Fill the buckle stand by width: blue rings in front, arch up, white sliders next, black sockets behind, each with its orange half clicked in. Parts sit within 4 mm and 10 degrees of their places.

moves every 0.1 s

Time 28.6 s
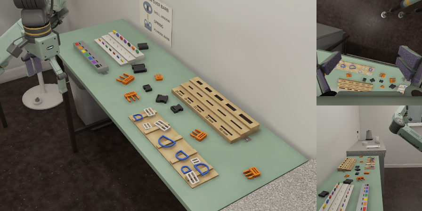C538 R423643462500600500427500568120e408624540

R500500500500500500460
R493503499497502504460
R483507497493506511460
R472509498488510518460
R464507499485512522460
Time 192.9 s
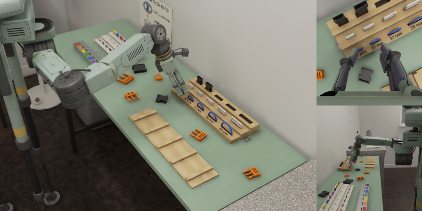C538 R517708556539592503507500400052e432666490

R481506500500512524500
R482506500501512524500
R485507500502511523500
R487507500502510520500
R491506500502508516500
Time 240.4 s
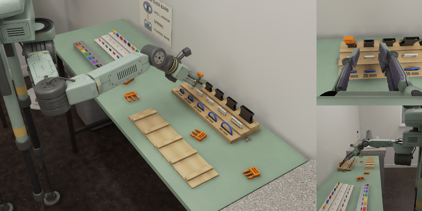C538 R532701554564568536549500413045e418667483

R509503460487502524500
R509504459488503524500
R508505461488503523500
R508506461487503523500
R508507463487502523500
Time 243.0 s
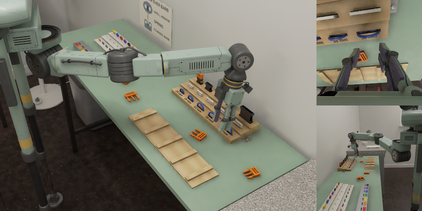C538 R551709501484598493542500409045e470655503

B514457500
R500500500 B515455500
B514456499
B514456499
B513459500
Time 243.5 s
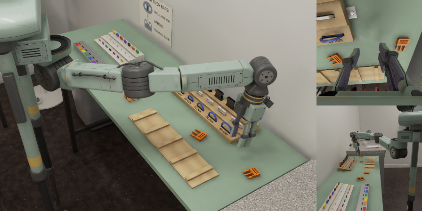C538 R563709480484598493542500409045e483655483

B513460500
B511464500
B510469499
B508473500
B507479500
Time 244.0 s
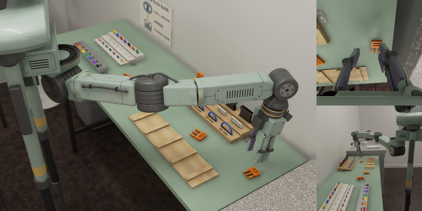C538 R573709465484598493542500409045e493655467

B505484500
B503491500
hold
hold
R500508501
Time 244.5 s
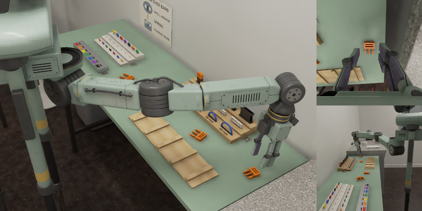C538 R575709461484598493542500409045e495655463

R501517501
R501523500
R502520501
R501517501
R501514501
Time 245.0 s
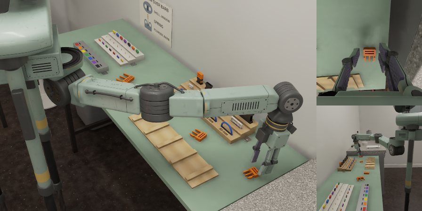C538 R576718461484598493542500409045e495660462

R500510500
R500506500
R500503500
hold
R500500500500500500480
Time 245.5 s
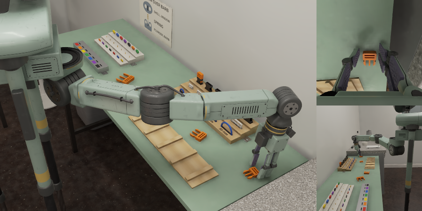C538 R576721461484598493542500409045e495661462

hold
hold
hold
hold
hold
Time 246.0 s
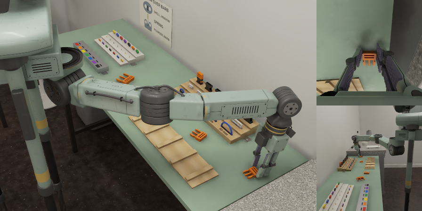C538 R576721461484598493542500409033e495661462

hold
hold
R500491500
R500482500
R500475500
R500475500
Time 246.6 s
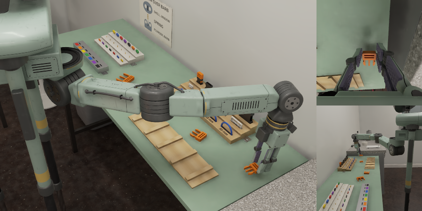C538 R576715461484598493542500409033e495658463

R500480500
R500488500
R500496500
R500499500
hold
hold
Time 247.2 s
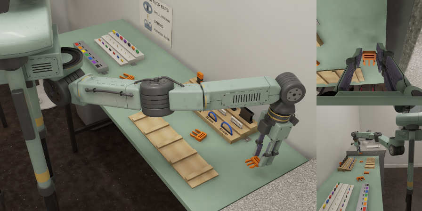C538 R576709461484598493542500409033e496656464

B499501500
B494507500
B486517500
B478526501
B473533501
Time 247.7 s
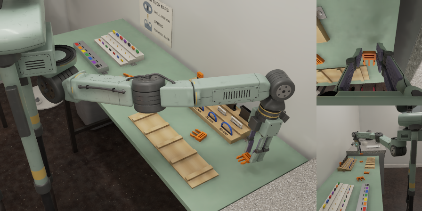C538 R568709467484598493542500409033e490656469

B470537501
B468539500
B469538500
B472534500
B477528501
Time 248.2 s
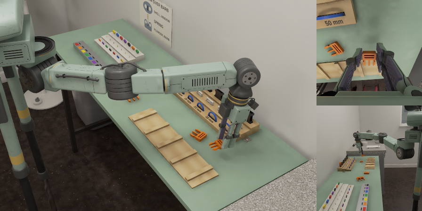C538 R549709482484598493542500409033e470656483

B483520501
B490512500
hold
hold
hold
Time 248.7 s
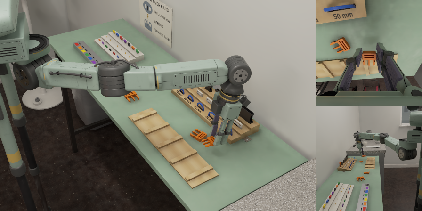C538 R544709485484598493542500409033e464656487

hold
hold
hold
hold
hold
R500498502502500496500
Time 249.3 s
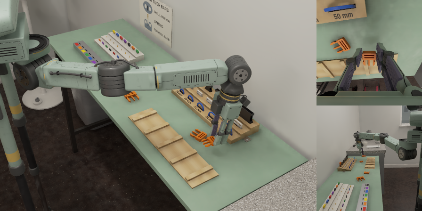C538 R544709485484599493542500409033e464656487

R501497505504499492500
R501494511506499487500
R501492519508499484500
R500490530510498480500
R499489539511498478500
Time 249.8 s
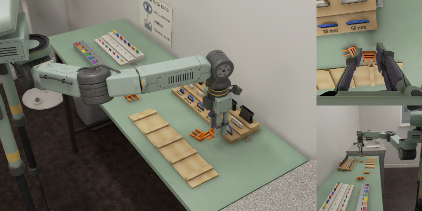C538 R545706494511599505544499410033e452652473

R499488548512498477500
R499488552512498477500
R499489554512497478500
R499489556513497478500
R499489556513497478500
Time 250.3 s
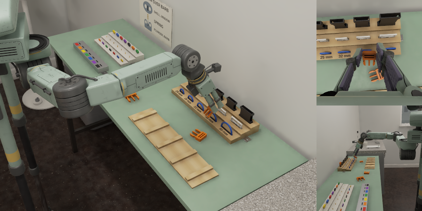C538 R544700521547585525547499412033e438654460

R499489555513498478500
R498490556513498478500
R498491554513498478500
R498493553513497477500e503532495
R498494550513497477500
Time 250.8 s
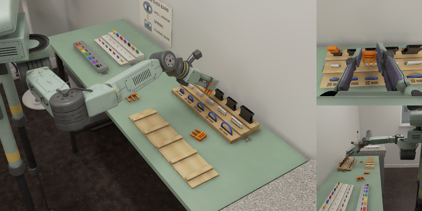C538 R543695548573553543551499414033e435662457

R499497542512497479500
R499499533511498482500
R500500523510499485500
R499501515508499487500
R500503508506499489500
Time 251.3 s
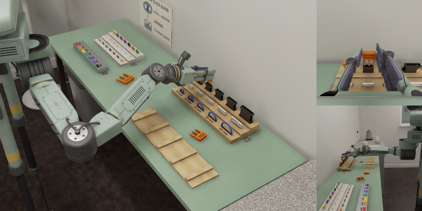C538 R542695561582525551553500415033e438693458

R500504503504499492500
hold
R500501500501500499500
hold
hold
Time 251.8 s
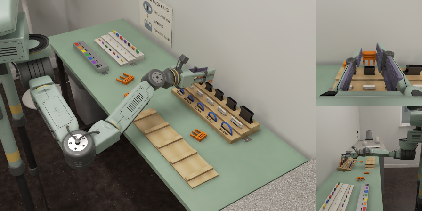C538 R542696562583517553554500416033e436703460

hold
R500502499
R500504499
R500506500501500500500e497514503
R500506500e498516505
R501504500e499511504
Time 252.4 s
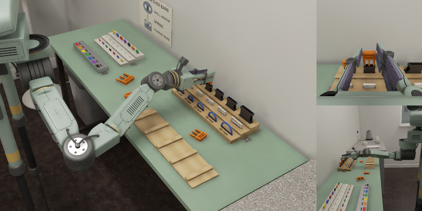C538 R542698562583517553554500416033e435707461

R500503500
R500503500
R500504500
R500504500
R500505500
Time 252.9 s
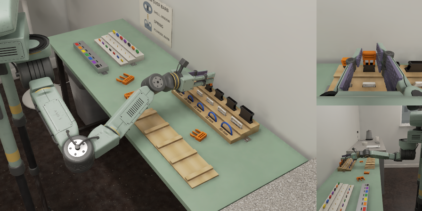C538 R542700562583517553554500416033e435709462

R500505500
R500506500e498510503
R500506500e498513505
R500506500e497514505
R500505500e498509504
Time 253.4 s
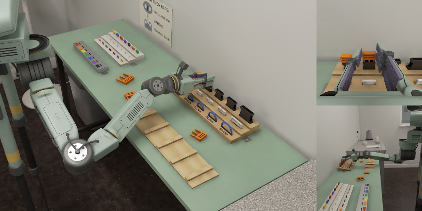C538 R542703562583517553554500416033e433714463

R500506500
R500506500
R500506500
hold
R500503500
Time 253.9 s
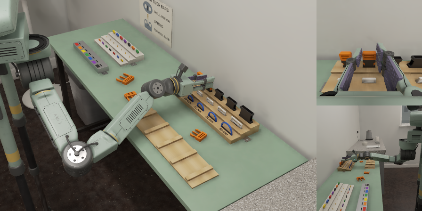C538 R542705562583516553554500416033e432717464

hold
hold
R500501500
R500500500500500501510
hold
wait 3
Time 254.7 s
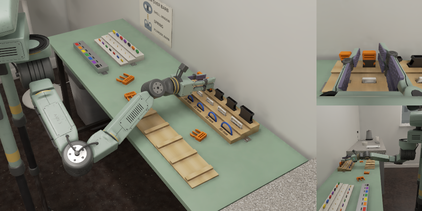C538 R542705562583517553554501416043e433716464

hold
hold
hold
hold
R494496496499501501500
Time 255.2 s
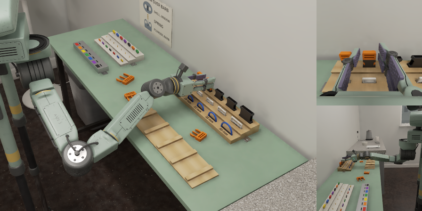C538 R542705562583517553554501416043e433716464

R488491492498502502500
R488490488496505507500
R493493485493508514509e510461488
R496496479490510519500
R497498472490512521500
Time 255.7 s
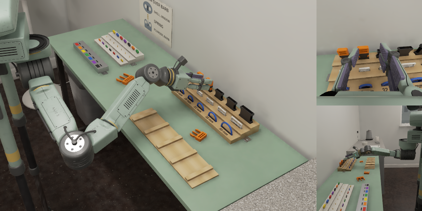C538 R537701554583539540543500410052e435702459

R498501466490513522500
R499503463491514523500
R499504462493514523500
R499505461494515523500
R500505461495516523500
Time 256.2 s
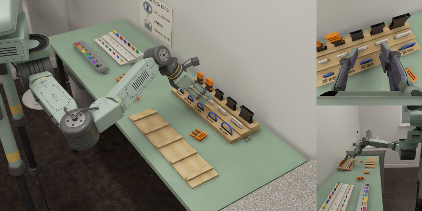C538 R537703534567573513519500402052e440681458

R500506462496517522500
R500506463498518521500
R500507464500518521500
R500507466501519520500
R500508467502520520500
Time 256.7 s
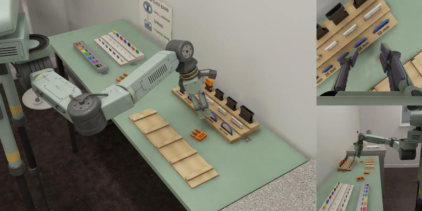C538 R537706518539592497490501401052e446670463

R500507471503520519500
R500507473504520518500
R500508475506520517500
R499508476507520516500
R499508481507519515500e512498512
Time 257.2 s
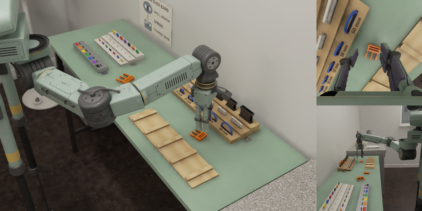C538 R537710503504600499453501412052e452669469

R500508486507518513500e509491511
R500507490507516511500
R500505493506513508500
R499505496505509506500
R500504498504506505500e504498505
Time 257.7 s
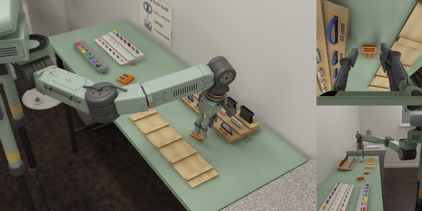C538 R537713499489599511433500425052e456668473

R500502500502503503500
hold
hold
hold
R500508499
R500516499
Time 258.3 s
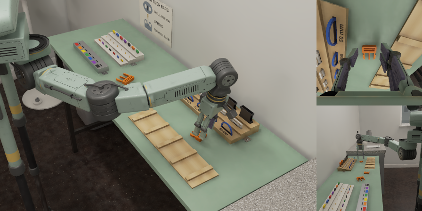C538 R537714499487598512432500427052e457667474

R500518500
R500514500
R500509500
R500506500
hold
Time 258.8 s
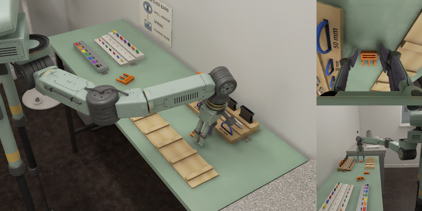C538 R537721499487598512432500427052e457670473

hold
R500500500500501500480
hold
hold
hold
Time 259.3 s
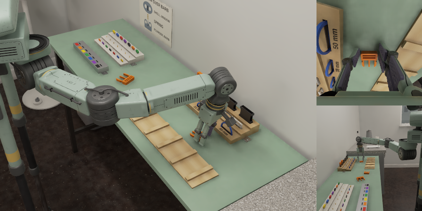C538 R537721499487598512432500427045e456670473

hold
hold
hold
hold
R500492500499498499500
R500485500498496497500
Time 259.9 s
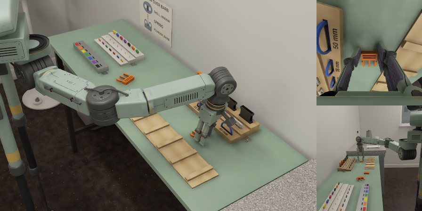C538 R537720499487599511432500427040e456670473

R501481502495491494500
R502482504493487491500
R504482509491483488500
R505481512491481486500
R506482517492479484500
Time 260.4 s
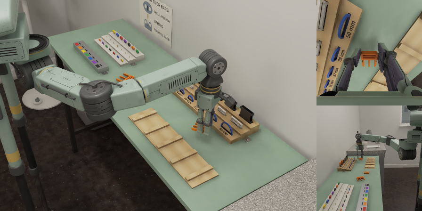C538 R538711502504600498452500412040e453663470

R506483518493479483500
R507484521495479483500
R507484523496480482500
R508485525497481482500
R508486526497481481500
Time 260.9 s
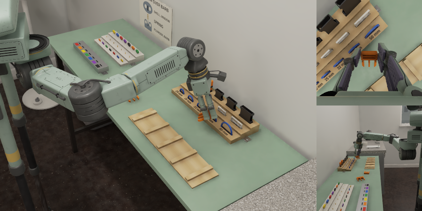C538 R541703512532594495482500402040e446660465

R509486528499481480500
R509487530501481479500
R509487530502482479500
R509488531503483478500
R509488532505484478500
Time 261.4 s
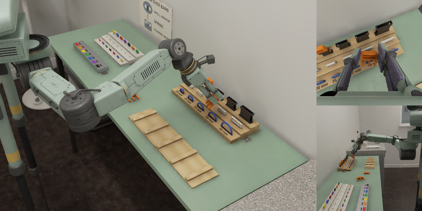C538 R546696526563577510515500401040e441666460

R509490531506485478500
R509492530507486478500
R508494530508487478500
R506496526509488479500
R505499521509489480500
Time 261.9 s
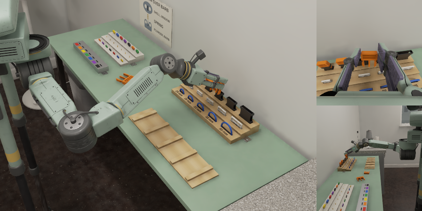C538 R550692543582543537541500409040e438685457

R504503514509491483500
R502505509508493487500
R501506505506494490500
R501506502504496493500
R501504501502498497500
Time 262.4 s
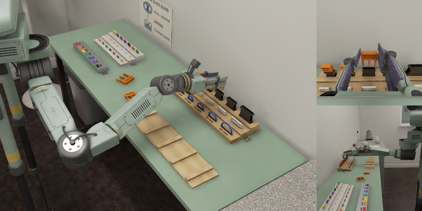C538 R551694548584518552552500415040e433702458

hold
hold
hold
hold
R500502500500499500500
R499504500
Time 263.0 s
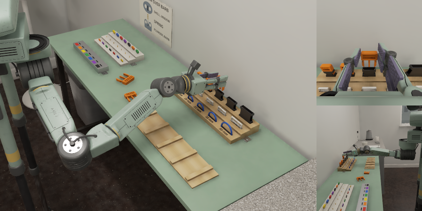C538 R551694548583518553553501415040e433703458

R499506500
R500506500
R500505500
R500503500
R500503500
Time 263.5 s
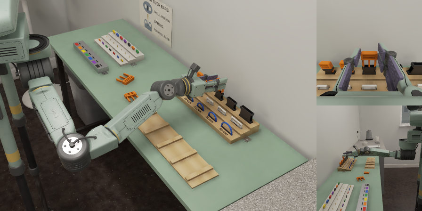C538 R551697548583518553554501416040e433704458

R500503500
R500504500
R500505500
R500506500
R500506500
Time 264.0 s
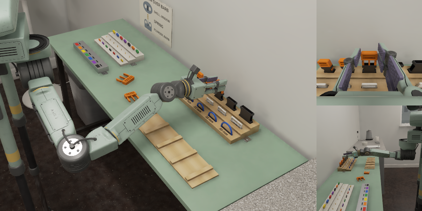C538 R551699548583518553554501416040e432706459

R500505500
R500505500
R500506500
R500506500
R500506500
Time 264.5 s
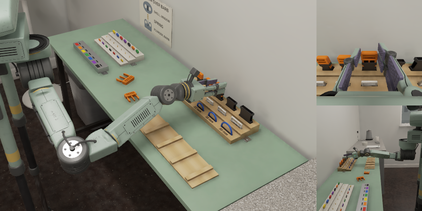C538 R551702548583518553554501416040e432708459

R500506499
R500506499
R500505500
R500504500
hold
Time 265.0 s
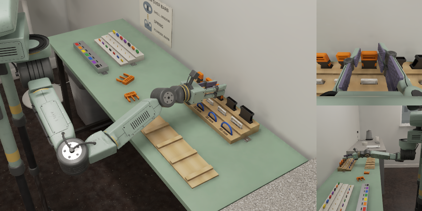C538 R551704548583517553554500416040e431710460

hold
hold
R501502500
R501501500500500501510e502493498
Re501494498
hold
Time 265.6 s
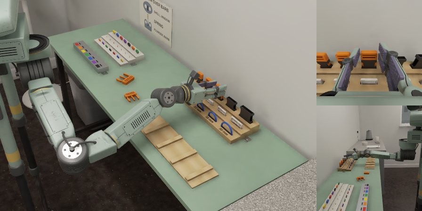C538 R551704548583517553554500416047e431709459

R500499500
hold
hold
hold
R493496496499500501500
R487492493498500502500
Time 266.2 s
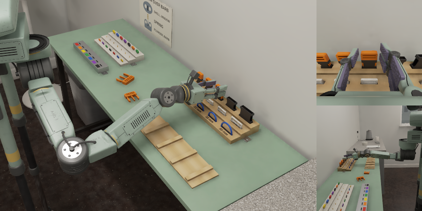C538 R550704548583518553554501416050e431708459

R484490494495500508500
R484493499492500514508
R478495503488499519500
R472499505486498521500
R468501507485494521500
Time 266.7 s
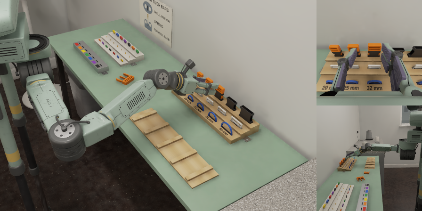C538 R540700547575545549554500416058e431683453

R467502508486489520500
R465503510486485519500
R464503510486484517500
R464503511485483515500
R463504511485482515500
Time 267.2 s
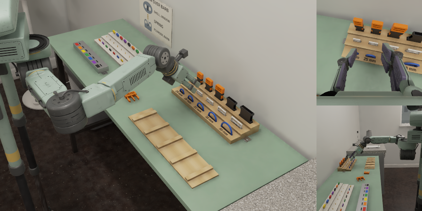C538 R524702551548574547570500429058e434661456

R462504512484482514500
R462505511483481513500
R462505511483481511500
R463506511483481510500
R462506511482481508500
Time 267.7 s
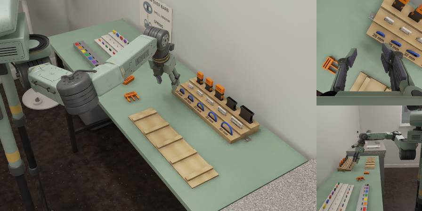C538 R502704557514594530590500457058e442651464

R464506511483481507500
R464506510483481506500e522494523
R464506510482480505500e524498524
R466507510482480503500e524499526
R466507510483479502500e525503528
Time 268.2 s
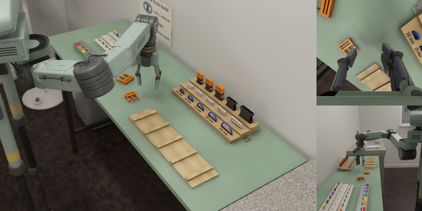C538 R484707562500600502600500490058e452646476

R468507509484479500500e522500528
R470507509486478499500
R472508509491478499500
R476508508496479500500
R482508505499481501500
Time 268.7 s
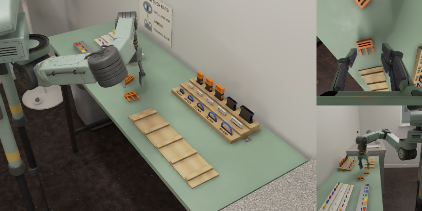C538 R469711566505598483596500528058e460645487

R488507504500484501500
R493506503501488500500
R497504501501492500500
R499502500500496500500
hold
